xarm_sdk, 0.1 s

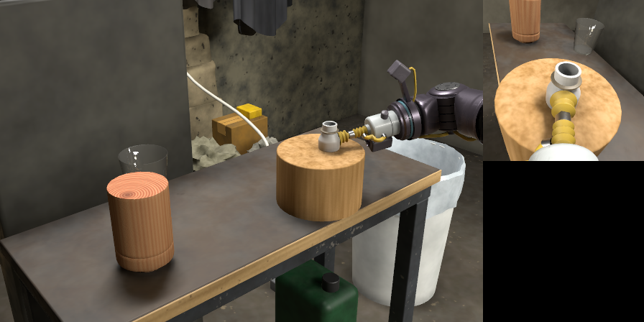R 961 -81 107, 44 88 -18, 86 -35 38, 40. Camera 395 557 463, 71 -56 -42, -62 -78 -2
arm.set_servo_cartesian([960.9, -80.8, 106.7, 115.4, -65.5, 130.4])
arm.set_gripper_position(850)

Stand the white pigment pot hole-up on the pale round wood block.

arm.set_servo_cartesian([960.9, -80.8, 106.9, 115.5, -65.5, 130.3])
